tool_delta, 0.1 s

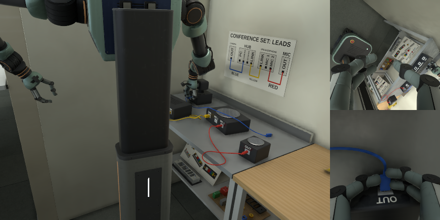R 185 576 1574, -6 99 12, -48 -14 87, 9, tips 0 -14 129, 12 9 129, -12 14 131. L -551 431 1153, 49 81 31, 39 -52 76, 30, tips 0 24 146, 12 -23 147, -12 -23 147. Base. Camera 608, 1 39 92, 100 -3 0

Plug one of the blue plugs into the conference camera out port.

R496500499500500500491t500514491i500490495m500488493 L500501500500500500501t500500500i500500500m500500500
